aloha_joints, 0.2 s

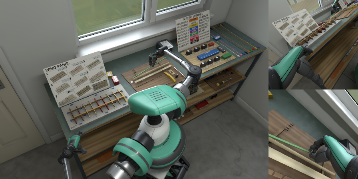R joints 93 101 -87 83 89 -58 6, 410 -655 919, -12 7 -99, 91 -39 -14, 1, tips 15 38 124, 25 52 126, 6 55 125, -10 40 59, -21 40 54. L joints 48 85 -58 118 124 -36 -42, 423 205 873, -4 -36 -93, -62 74 -26, 96, tips 15 12 123, 21 -106 124, 4 -106 125, -13 -107 122, -28 -104 102. Torso joints 221. Base. Camera -156 567 2106, 34 -57 -75, -84 -55 4
[0.846, 1.488, -1.011, 2.062, 2.169, -0.629, -0.740, 1.00, 0.015, 0.012, 0.123, 0.021, -0.106, 0.124, 0.004, -0.106, 0.125, -0.013, -0.107, 0.122, -0.028, -0.104, 0.102, 1.625, 1.755, -1.523, 1.444, 1.558, -1.018, 0.109, 0.01, 0.015, 0.038, 0.124, 0.025, 0.052, 0.126, 0.006, 0.055, 0.125, -0.010, 0.040, 0.059, -0.021, 0.040, 0.054, 0.221, 0.000, 0.000, 0.000]

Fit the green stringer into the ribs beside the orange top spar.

[0.846, 1.489, -1.011, 2.062, 2.170, -0.629, -0.742, 1.00, 0.015, 0.012, 0.123, 0.021, -0.106, 0.124, 0.004, -0.106, 0.125, -0.013, -0.107, 0.122, -0.028, -0.104, 0.102, 1.624, 1.776, -1.517, 1.486, 1.545, -1.020, 0.133, 0.00, 0.018, 0.059, 0.116, 0.021, 0.041, 0.121, 0.005, 0.046, 0.120, -0.010, 0.041, 0.057, -0.021, 0.040, 0.053, 0.221, 0.000, 0.000, 0.000]
